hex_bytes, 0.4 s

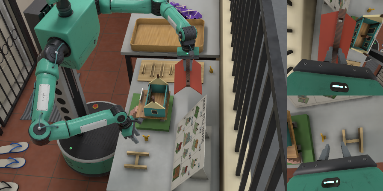R -162 1494 1073, 34 94 -3, -8 0 -100, 38. L 129 1300 1373, -1 98 -18, -100 0 8, 18. Base. Camera 1595, -6 74 67, 100 8 0

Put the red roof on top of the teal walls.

800800800800800800A6D88BC105D27F07FC85FFE3800800800
